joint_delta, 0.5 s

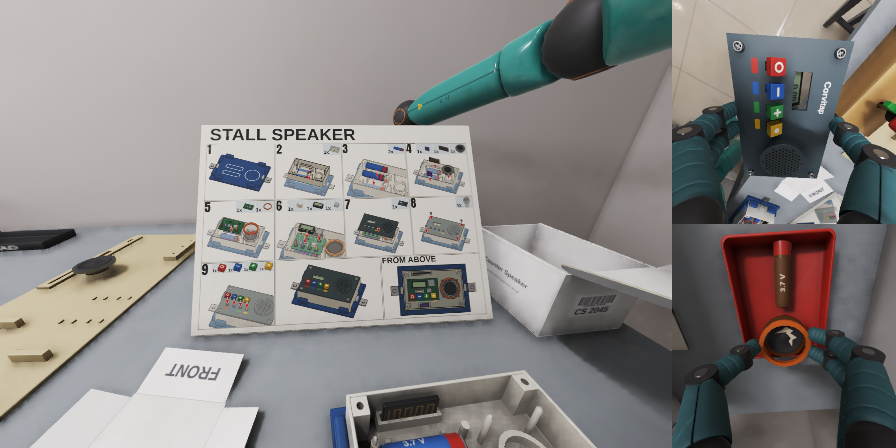R joints 66 82 -74 56 -76 73 -152, 460 -613 56, 1 0 -100, 76 -65 1, 50, tips 0 -34 145, 12 33 146, -12 33 146. L joints 90 87 -84 132 -86 76 55, 335 268 134, 0 1 -100, 99 -17 0, 97, tips 0 58 145, 12 -56 147, -12 -56 147. Torso joints 481. Base. Head -46 22. Camera 173 -67 253, 64 -67 -37, -72 -69 0

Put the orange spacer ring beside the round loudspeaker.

R604557532523478643512485t500512498i500492499m500492498 L500500500500501500500485t500453494i500535497m500533497 B500500500
